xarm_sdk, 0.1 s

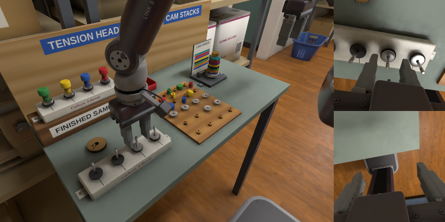R 332 -158 212, 0 0 -100, 0 -100 0, 94. L 411 440 76, -1 0 -100, -2 -100 0, 41. Base. Camera 87 637 454, 58 -53 -62, -67 -74 1
right.set_servo_cartesian([331.6, -158.4, 211.6, 179.9, 0.1, 0.0])
right.set_gripper_position(850)
left.set_servo_cartesian([410.6, 440.4, 75.9, -179.9, 0.3, -0.9])
left.set_gripper_position(371)
base.move(0.0, 0.0, 0.0)

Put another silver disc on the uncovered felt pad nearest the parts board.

right.set_servo_cartesian([331.5, -158.8, 211.5, 180.0, 0.0, 0.0])
left.set_servo_cartesian([410.3, 411.6, 102.7, -180.1, 0.5, -0.9])
base.move(-0.2, -0.1, 0.0)
